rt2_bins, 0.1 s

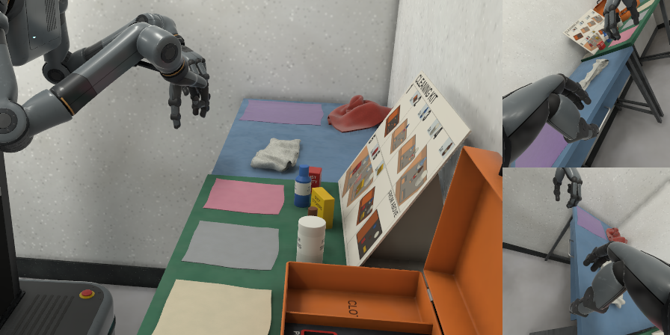R 504 -117 923, 4 8 -100, 49 87 9, 72, tips 17 2 124, 28 91 124, 6 91 125, -13 41 67. L 473 208 908, 20 -17 -96, -75 61 -27, 40, tips 17 -19 124, 26 -75 125, 6 -75 124, -13 -40 67. Base. Camera 692 -1521 1336, -2 93 -36, 100 4 3

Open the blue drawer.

0 128 128 128 128 128 128 63 128 128 128 128 128 128 128 128 128 128 128 128 128 126 122 125 124 135 161 128 128 128 128 128 128 128 128 128 128 128 128 128 128 128
